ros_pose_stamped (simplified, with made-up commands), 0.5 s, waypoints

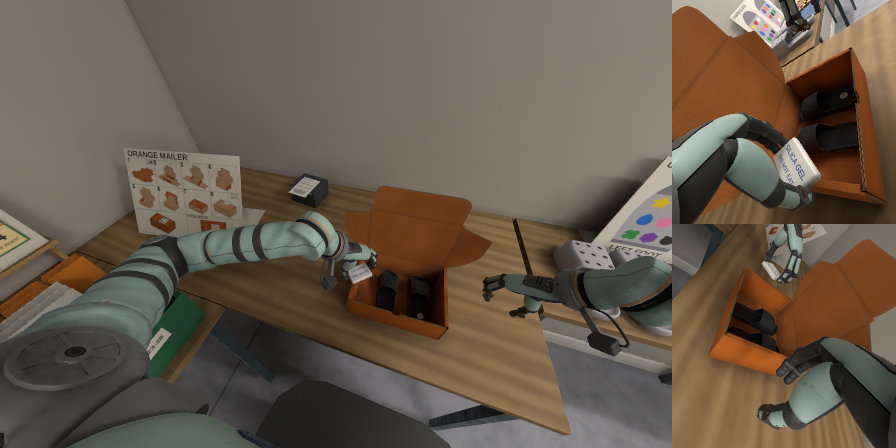R 420 -219 963, -1 0 -100, 47 88 0, 36, tips 13 15 104, 18 63 105, 3 64 105. L 412 88 945, 3 -2 -100, -69 72 -4, 51, tips 12 -8 105, 18 -72 106, 3 -73 105. Base. Camera 110 28 1426, 65 25 -71, 33 -94 -3
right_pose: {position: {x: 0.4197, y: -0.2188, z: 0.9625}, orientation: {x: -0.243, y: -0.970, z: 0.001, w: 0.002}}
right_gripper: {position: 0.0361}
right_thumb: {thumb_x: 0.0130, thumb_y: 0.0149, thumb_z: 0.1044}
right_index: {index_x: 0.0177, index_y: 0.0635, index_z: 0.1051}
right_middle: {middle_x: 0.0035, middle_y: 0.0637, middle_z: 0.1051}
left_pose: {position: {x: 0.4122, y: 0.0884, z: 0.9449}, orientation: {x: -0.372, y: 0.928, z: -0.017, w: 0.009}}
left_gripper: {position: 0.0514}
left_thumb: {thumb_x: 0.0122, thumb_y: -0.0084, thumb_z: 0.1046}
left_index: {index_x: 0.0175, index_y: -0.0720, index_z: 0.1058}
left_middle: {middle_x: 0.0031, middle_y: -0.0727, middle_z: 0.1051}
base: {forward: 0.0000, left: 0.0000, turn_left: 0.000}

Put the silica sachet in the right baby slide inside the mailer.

right_pose: {position: {x: 0.4197, y: -0.2192, z: 0.9623}, orientation: {x: -0.243, y: -0.970, z: 0.000, w: 0.003}}
right_gripper: {position: 0.0362}
right_thumb: {thumb_x: 0.0131, thumb_y: 0.0146, thumb_z: 0.1044}
right_index: {index_x: 0.0179, index_y: 0.0639, index_z: 0.1051}
right_middle: {middle_x: 0.0032, middle_y: 0.0629, middle_z: 0.1050}
left_pose: {position: {x: 0.4109, y: -0.0465, z: 0.9261}, orientation: {x: -0.213, y: 0.977, z: -0.003, w: 0.002}}
left_gripper: {position: 0.0369}
left_thumb: {thumb_x: 0.0127, thumb_y: -0.0213, thumb_z: 0.1037}
left_index: {index_x: 0.0170, index_y: -0.0638, index_z: 0.1054}
left_middle: {middle_x: 0.0033, middle_y: -0.0686, middle_z: 0.1053}
base: {forward: 0.0000, left: -0.0001, turn_left: 0.000}
